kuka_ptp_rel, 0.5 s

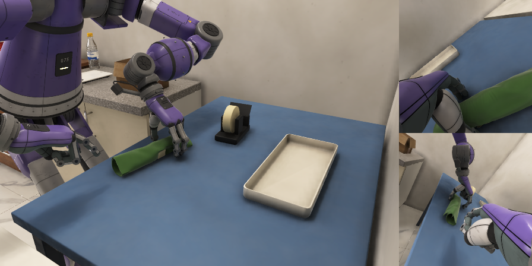R joints -34 90 28 123 132 -29 -81, 343 -226 71, 8 24 -97, 32 91 26, 0, tips 33 78 94, 29 110 121, 5 40 64, -10 38 59. L joints 89 35 -103 132 16 -89 98, 375 41 20, 0 0 -100, -100 9 0, 68, tips 15 -5 125, 24 -89 125, 6 -89 126, -10 -40 66. Torso joints 412. Base. Camera 848 -525 396, -49 76 -42, 84 54 0

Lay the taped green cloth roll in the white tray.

R: PTP_REL {A1 0.00, A2 0.00, A3 0.00, A4 -0.03, A5 0.06, A6 -0.02, A7 -0.07}
L: PTP_REL {A1 0.39, A2 -2.23, A3 1.55, A4 0.05, A5 1.77, A6 -2.30, A7 -0.13}
L: GRIP(68.7)
